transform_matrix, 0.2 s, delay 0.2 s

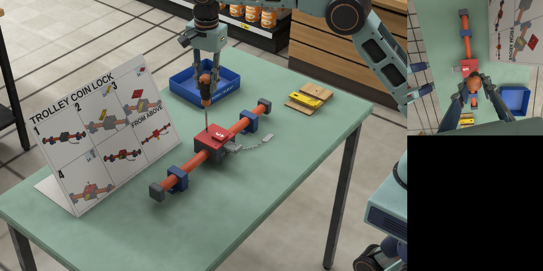R 619 148 1113, 0 0 -100, 98 18 0, 31. Base. Camera -248 1197 2025, 50 -60 -63, -77 -64 -1
matrix: -0.176 0.984 0.000 0.619 0.984 0.176 0.003 0.148 0.003 0.001 -1.000 1.113; gripper: 0.031
base: 0.000 0.000 0.000

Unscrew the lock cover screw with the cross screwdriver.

matrix: -0.841 0.540 0.002 0.618 0.540 0.841 0.009 0.145 0.003 0.009 -1.000 1.109; gripper: 0.022
